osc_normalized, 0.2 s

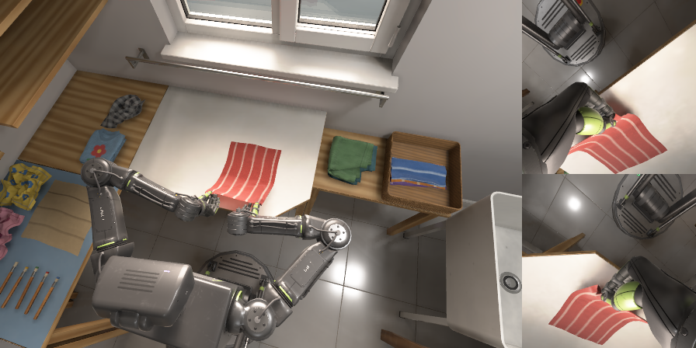R 389 -104 909, 86 0 -51, -51 1 -86, 0, tips 14 41 125, 19 49 125, 5 48 126, -13 47 122, -27 49 109. L 392 97 908, 85 0 -52, 52 0 85, 0, tips 13 -42 125, 20 -52 126, 4 -49 125, -12 -47 122, -28 -49 110. Base. Camera 144 -255 1887, 36 16 -92, 25 -97 -7

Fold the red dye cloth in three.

[-0.013, -0.002, 0.137, -0.005, 0.123, 0.002, 1.00, 0.000, 0.000, 0.000, 0.000, 0.000, 0.000, 0.000, 0.000, 0.000, 0.000, 0.000, 0.000, 0.000, 0.000, 0.000, -0.008, 0.000, 0.133, 0.005, 0.112, 0.000, 1.00, 0.000, 0.000, 0.000, 0.000, 0.000, 0.000, 0.000, 0.000, 0.000, 0.000, 0.000, 0.000, 0.000, 0.000, 0.000, 0.000, 0.000, 0.000]
